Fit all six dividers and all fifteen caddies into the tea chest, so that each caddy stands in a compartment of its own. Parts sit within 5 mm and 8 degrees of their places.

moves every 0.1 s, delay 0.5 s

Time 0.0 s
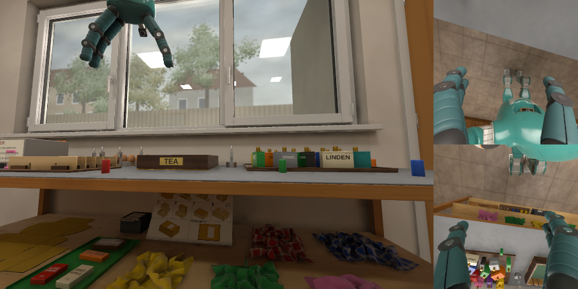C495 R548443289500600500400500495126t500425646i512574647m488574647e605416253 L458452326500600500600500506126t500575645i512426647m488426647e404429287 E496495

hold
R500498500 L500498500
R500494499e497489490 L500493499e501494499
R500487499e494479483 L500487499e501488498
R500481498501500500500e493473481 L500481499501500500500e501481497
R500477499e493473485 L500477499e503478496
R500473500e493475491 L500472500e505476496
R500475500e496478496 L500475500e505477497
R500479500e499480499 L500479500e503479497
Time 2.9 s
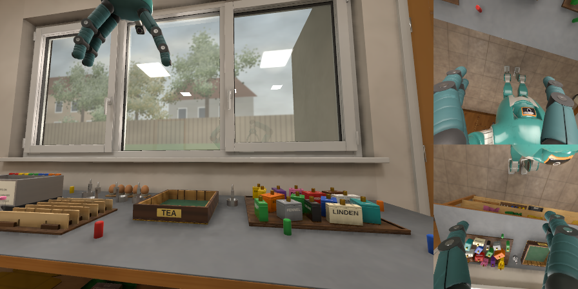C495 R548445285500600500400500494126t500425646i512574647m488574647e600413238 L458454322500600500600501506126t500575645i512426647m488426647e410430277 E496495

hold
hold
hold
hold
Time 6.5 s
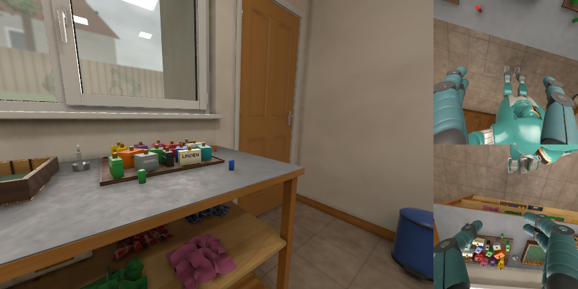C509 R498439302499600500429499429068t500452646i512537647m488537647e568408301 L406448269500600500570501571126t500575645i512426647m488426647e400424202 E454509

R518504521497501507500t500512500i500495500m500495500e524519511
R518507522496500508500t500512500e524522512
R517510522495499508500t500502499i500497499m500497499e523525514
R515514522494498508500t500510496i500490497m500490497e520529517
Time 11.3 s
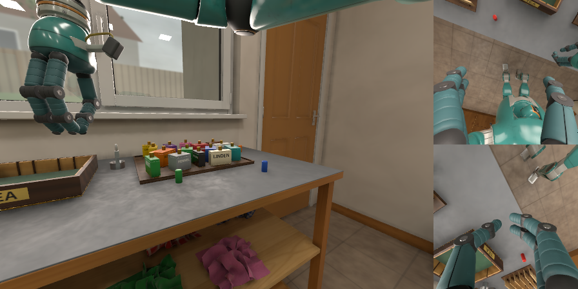C509 R443504315500600491504491400013t500484646i512514646m488514646e520448335 L406448269499600500570501571126t500575645i512426647m488426647e402424203 E454509

B559539550
B558538548
R500499499 B556536547
B553534545
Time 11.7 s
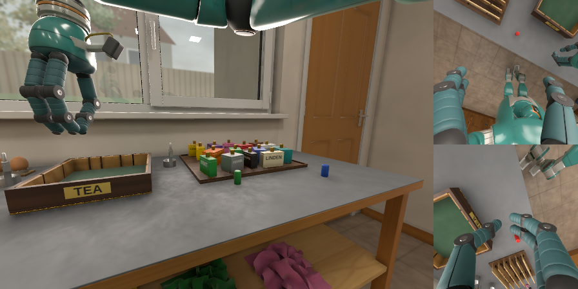C509 R443504315500600491504491400013t500484646i512514646m488514646e522448335 L406448269500600500570501571126t500575645i512426647m488426647e404424203 E454509

B550532543
B546529538
B541525533
B534521528
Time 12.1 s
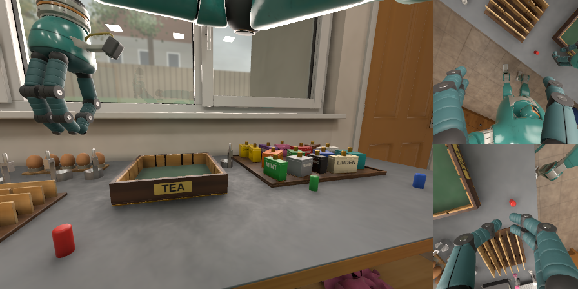C509 R443504315501600491504491400013t500484646i512514646m488514646e522448335 L406448269500600500570500571126t500575645i512426647m488426647e404424203 E454509

B527517523
B519512517
B512507510
hold
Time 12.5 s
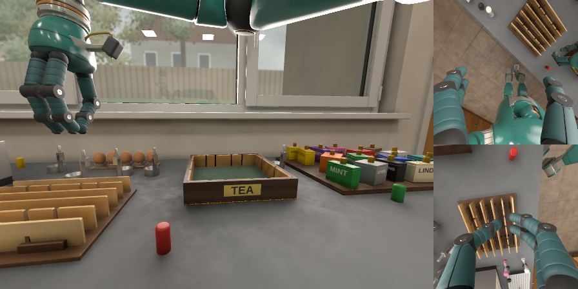C509 R443504315501600491504491400013t500484646i512514646m488514646e520448335 L406448269500600500570500571126t500575645i512426647m488426647e403424203 E454509

hold
hold
hold
hold
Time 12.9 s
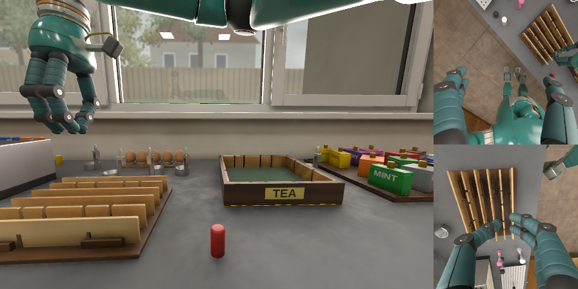C509 R443504315501600491504491400013t500484646i512514646m488514646e518448336 L406449269500600500570500571126t500575645i512426647m488426647e401424203 E454509

hold
hold
hold
R498512501
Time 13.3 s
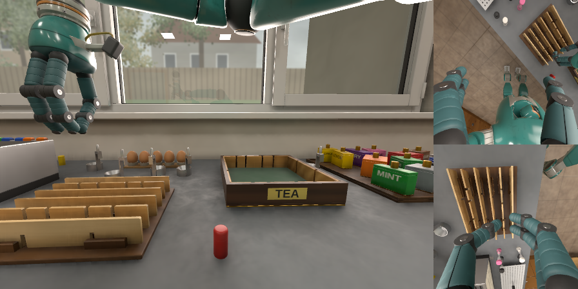C509 R443504315500600491504491400013t500484646i512514646m488514646e516448336 L406448269500600500570501571126t500575645i512426647m488426647e400424203 E454509

R496526503
R497536503
R499537501
R499532500
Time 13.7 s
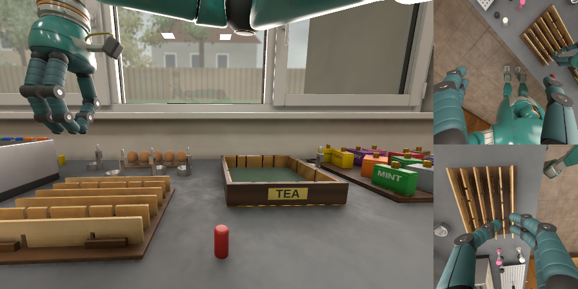C509 R443504315500600491504491400013t500484646i512514646m488514646e516448336 L406448269500600500570501571126t500575645i512426647m488426647e400424202 E454509

R499524500
R500513500
R500505500
R500500500
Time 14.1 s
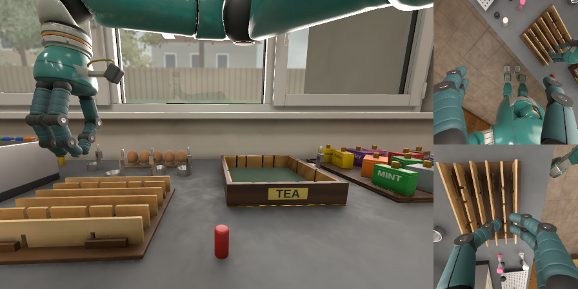C509 R442515316500600491504491400013t500484646i512514646m488514646e515453337 L406448269500600500570501571126t500575645i512426647m488426647e400424202 E454509

hold
hold
hold
R500500500
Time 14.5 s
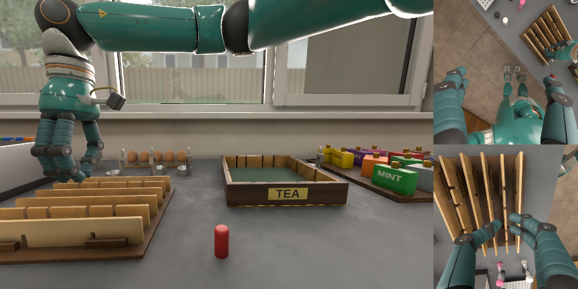C509 R442524316500600491504491400013t500484646i512514646m488514646e514458338 L406448269500600500570501571126t500575645i512426647m488426647e400424202 E454509

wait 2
R497511499
R493521498500501500500
R492527498
R492526499
R495522499
R499517500t500504500i500496500m500496500
R500510500t500505500
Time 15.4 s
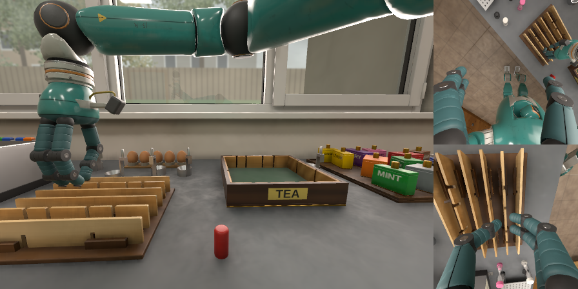C509 R441527316500600491504491400013t500484646i512514646m488514646e514459338 L406448269500600500570501571126t500575645i512426647m488426647e400424202 E454509

Rt500505500i500495500m500495500
Rt500505500i500495500m500495500
R500500500t500505500i500495500m500495500
Rt500501500i500499500m500499500
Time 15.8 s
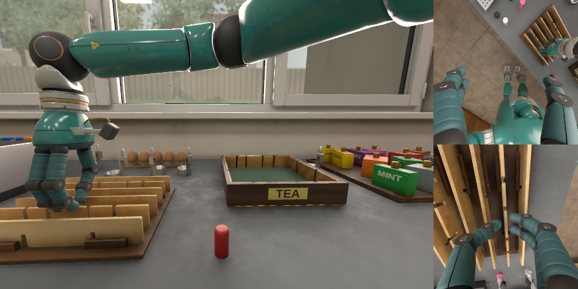C509 R438537315500600491503491400013t500484646i512514646m488514646e510465337 L406448269500600500570501571126t500575645i512426647m488426647e400424202 E454509

Rt500512494i500491496m500491496
Rt500524485i500482490m500482490
Rt500531479i500476486m500475486
R500498500
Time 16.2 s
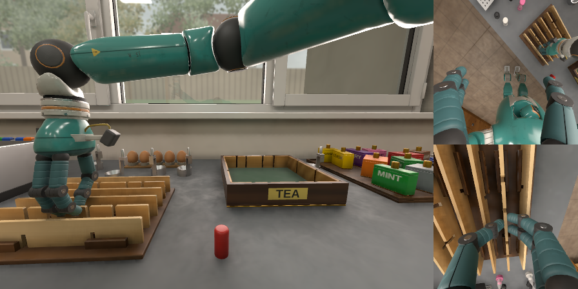C509 R438539315500600491503491400003t500490646i512509647m488509647e510466337 L406448269500600500570501571126t500575645i512426647m488426647e400424202 E454509

R500489500i500476487
R500477500t500529481
R500465500
R502455501
R508451503e510473500
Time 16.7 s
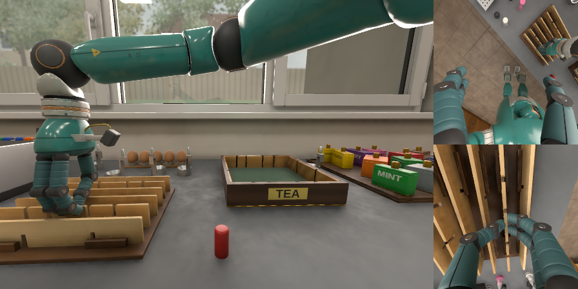C509 R438539315500600491503491400000t500492645i512508646m488508646e510466337 L406448269500600500570501571126t500575645i512426647m488426647e400424202 E454509

R515452506e517474502
R528465512e529481507
R539478518
R546492521
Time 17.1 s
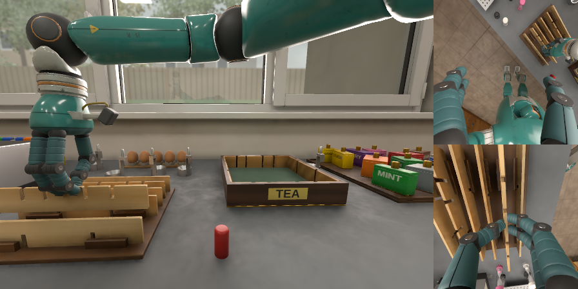C509 R438528315500600491503492400000t500492644i512508646m488508646e511462337 L406448269500600500570501571126t500575645i512426647m488426647e400424202 E454509

R547497522500500499500
R549500522
R549500522499500498500
R550500523
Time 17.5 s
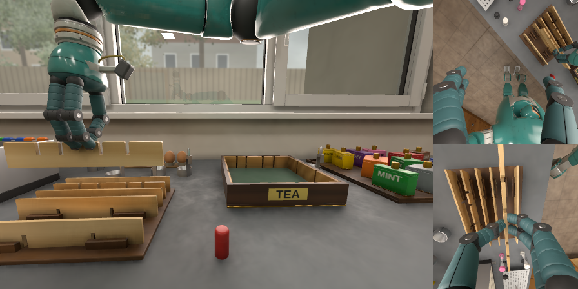C509 R447510319500600492503492400000t500492644i512508646m488508646e519452338 L406448269500600500570500571126t500575645i512426647m488426647e400424202 E454509

R549500522500501499500
R548501522
R548500522500500499500
R549500523
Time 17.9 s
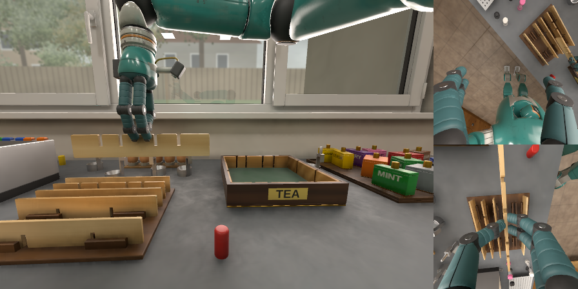C509 R470509330501600491503491400000t500492644i512508646m488508646e545450342 L406448269500600500570500571126t500575645i512426647m488426647e400424202 E454509

R548500522500500499500
R548500522
R549500522500500499500
R549500523
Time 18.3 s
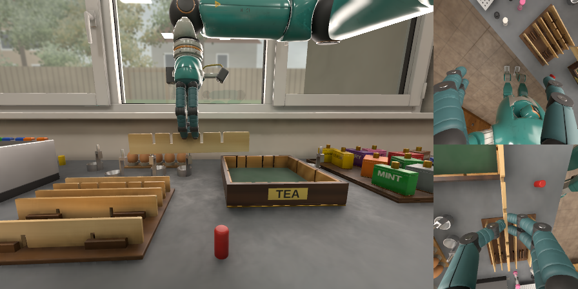C509 R489509338502600491502491400000t500492644i512508646m488508646e560450341 L406448269500600500570500571126t500575645i512426647m488426647e400424202 E454509

R549500523500500499500
R548500522
R545502521500500499500
R535512517
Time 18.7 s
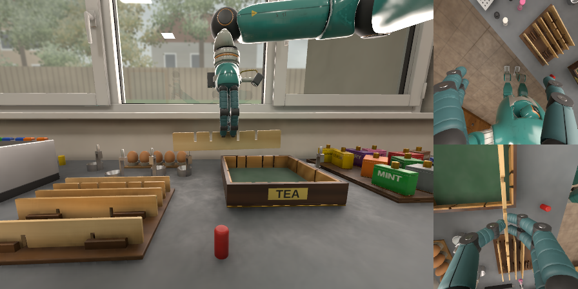C509 R510509347502600491502491400000t500492644i512508646m488508646e579450334 L406448269500600500570500571126t500575645i512426647m488426647e400424202 E454509

R524522512e509503493
R513525506501500499500
R505522502
R501514500
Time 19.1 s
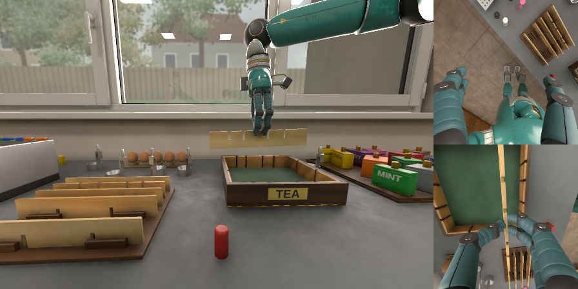C509 R531509357503600491502491400000t500492644i512508646m488508646e593449325 L406448269500600500570500571126t500575645i512426647m488426647e400424202 E454509

hold
hold
hold
R500500500
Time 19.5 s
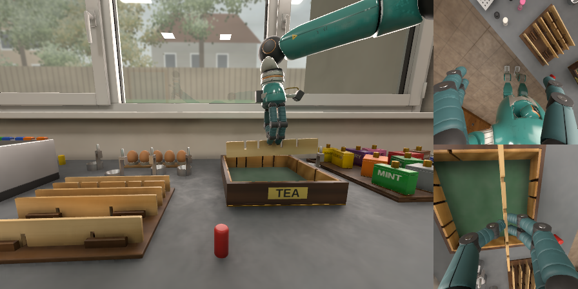C509 R540517361504600491502491400000t500492644i512508646m488508646e598449322 L406448269500600500570501571126t500575645i512426647m488426647e400424203 E454509

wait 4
R501503500499501500500
R501507500t500528482i500476486m500475486
R501509500499501499500
R502508499499501499500
R501507499
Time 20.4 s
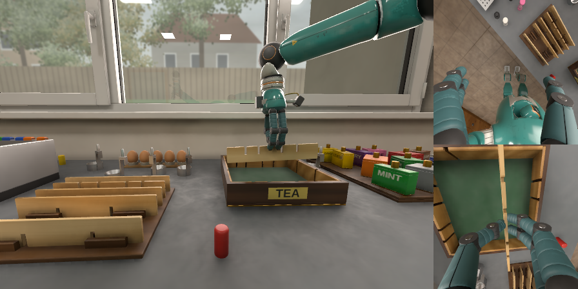C509 R540520361504600492502492400000t500492644i512508646m488508646e597449322 L406448269500600500570501571126t500575645i512426647m488426647e400424203 E454509

R501506500
R500506500
R499505500
R499504500
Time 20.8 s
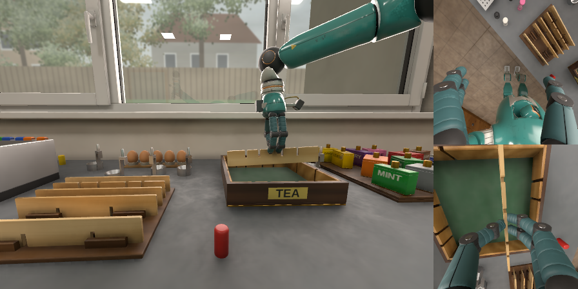C509 R541522361505599490501490400000t500492645i512508646m488508646e597449322 L406448269500600500570501571126t500575645i512426647m488426647e400424203 E454509

R499504500500500501500
R499504500500500502500
R500504500500500502500
R502506500500500502500
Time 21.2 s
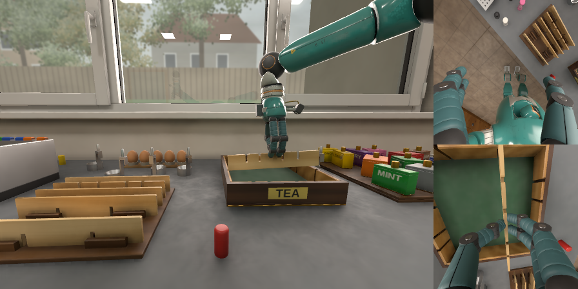C509 R541525361505599490500490401000t500492645i512508646m488508646e597449323 L406448269500600500570501571126t500575645i512426647m488426647e400424203 E454509

R502508500500500502500
R501511500500500502500
R500513500
R500515500
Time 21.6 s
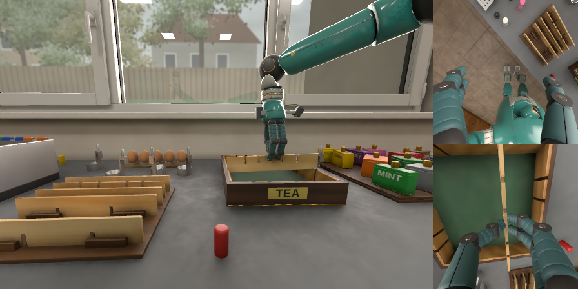C509 R541527361503599490500490401000t500492645i512508646m488508646e596449323 L406448269500600500570501571126t500575645i512426647m488426647e400424203 E454509

R500516500
R500514501
R500510501t500522488i500481491m500480490
R500505501t500508496i500493497m500493497
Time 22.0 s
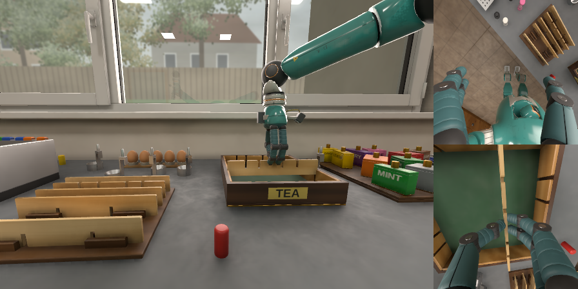C509 R541531361501599490501490401000t500492645i512508646m488508646e597449322 L406448269500600500570501571126t500575645i512426647m488426647e400424203 E454509

Rt500499500i500501500m500501500
Rt500498500i500502500m500502500
Rt500497500i500503500m500503500
R500500500t500496500i500503500m500503500
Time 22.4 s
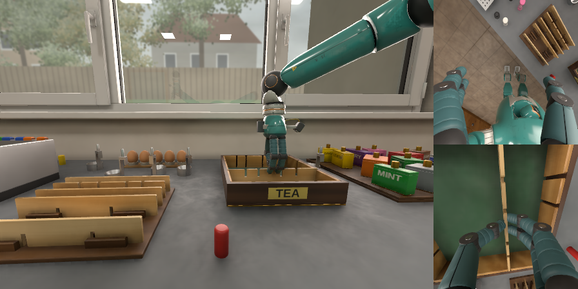C509 R541537361501599489501489401000t500492644i512508646m488508646e596450324 L406448269500600500570501571126t500575645i512426647m488426647e400424203 E454509

Ri500502499m500502499
hold
Rt500498500i500501500m500501500
hold
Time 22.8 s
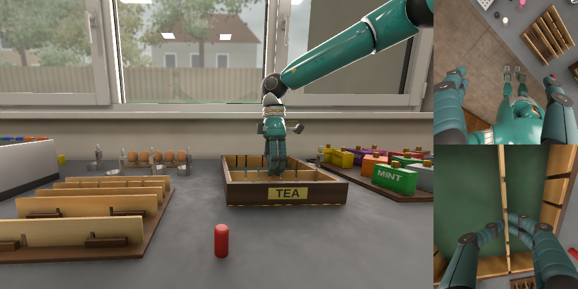C509 R541538361501599490501490401004t500490645i512511647m488511647e595450324 L406448269500600500570501571126t500575645i512426647m488426647e400424203 E454509

Ri500501501m500501501
Rt500499500
Ri500501500
R500498500
R500489500
R499478500
R496466499
R489460497
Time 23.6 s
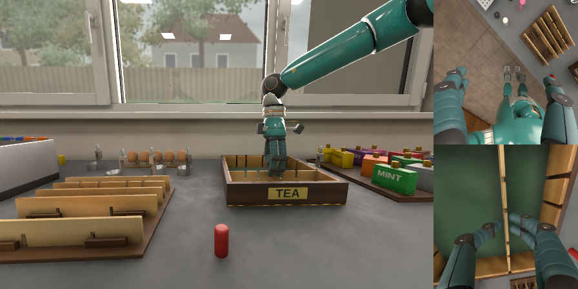C509 R541538361501599490501490401012t500485645i512514647m488514647e595450324 L406448269500600500570501571126t500575645i512426647m488426647e400424203 E454509

R475465495
R462476492
R452487491
R448496491
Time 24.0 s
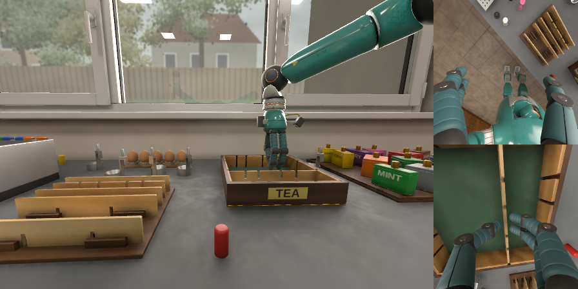C509 R541531361500599490501490401012t500485645i512514646m488514647e596450323 L406448269500600500570501571126t500575645i512426647m488426647e400424203 E454509

R447499490500499500500e462504524
R447500490e461501521
R447499490e458501519
R448501490e456503517
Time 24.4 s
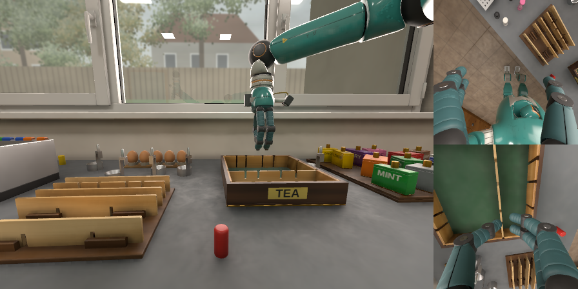C509 R529518358500599490501490401012t500485645i512514646m488514647e594449325 L406448269500600500570501571126t500575645i512426647m488426647e400424203 E454509

R447500490
R447500490501499501500
R447500490
R447499490
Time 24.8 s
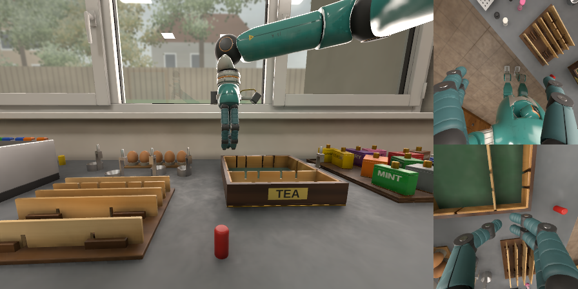C509 R506518354501599490501490401012t500485645i512514646m488514647e578451335 L406448269500600500570501571126t500575645i512426647m488426647e400424202 E454509

R446499490
R447499490
R447500490e449502494
R449501490501499500500e448500490
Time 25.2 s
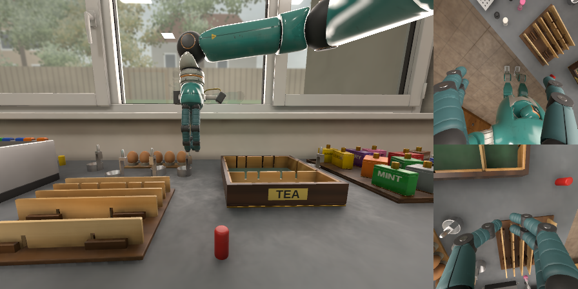C509 R483518350501600490502490400012t500485645i512514646m488514647e559453342 L406449269500600499570501571126t500575645i512426647m488426647e400424202 E454509

R454505491
R463511493
R476517496
R490520498
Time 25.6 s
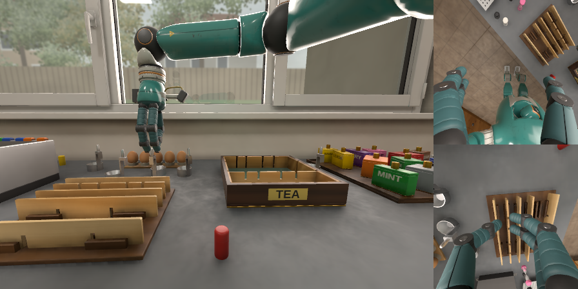C509 R460518346500600490502490400012t500485645i512514646m488514647e537455343 L406449269500600500570501571126t500575645i512426647m488426647e400424202 E454509

R498514500
hold
R500501500
hold
